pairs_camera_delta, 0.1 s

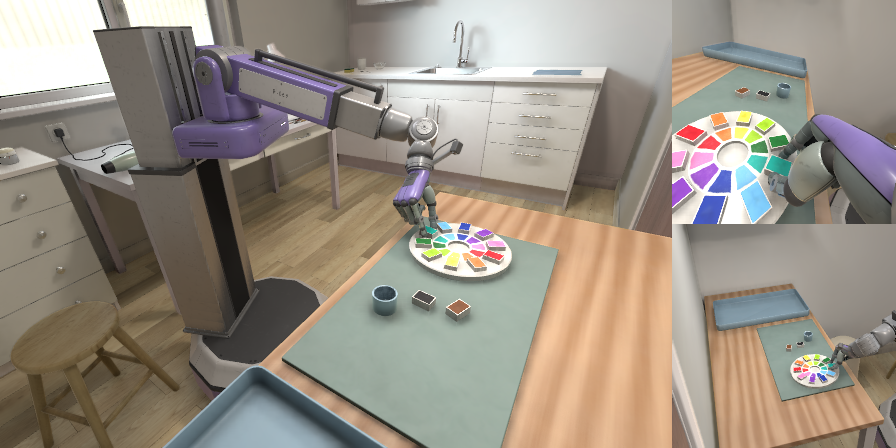R 209 10 793, 36 92 15, -73 38 -56, 4, tips 16 29 122, 16 64 122, 7 32 70, -8 28 64, -17 31 56. Base. Camera 1245, -6 -87 -48

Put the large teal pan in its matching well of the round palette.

position x=+0 y=+1 z=+0 grip=+1 thumb thumb_x=+0 thumb_y=-1 thumb_z=+0 index index_x=+0 index_y=+1 index_z=+0 middle middle_x=+0 middle_y=+0 middle_z=+1 ring ring_x=+0 ring_y=-1 ring_z=+0 little little_x=+0 little_y=+0 little_z=+1 | base forward=+0 left=+0 turn_left=+0.0
